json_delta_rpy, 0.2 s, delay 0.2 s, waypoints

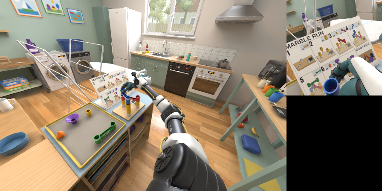R 578 -591 999, 53 57 -63, 73 -68 0, 30, tips 16 23 125, 24 67 125, 6 69 125, -10 43 56, -22 42 51. Base. Head -57 31. Camera 75 -82 1419, 42 -72 -56, -84 -54 6

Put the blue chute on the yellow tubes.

{"arm": {"position": {"x": 0.0, "y": 0.0, "z": -10.0}, "rotation": {"roll": -0.4, "pitch": 0.2, "yaw": -0.1}, "grip": 0.16, "thumb": {"thumb_x": 1.9, "thumb_y": 12.4, "thumb_z": -2.3}, "index": {"index_x": -0.8, "index_y": -6.4, "index_z": -1.1}, "middle": {"middle_x": -0.2, "middle_y": -5.1, "middle_z": -1.5}, "ring": {"ring_x": 0.6, "ring_y": -1.3, "ring_z": 0.1}, "little": {"little_x": 0.4, "little_y": 0.0, "little_z": -0.1}}, "base": {"forward": 0.1, "left": -0.6, "turn_left": 0.0}, "head": {"pan": 0.5, "tilt": 0.0}}
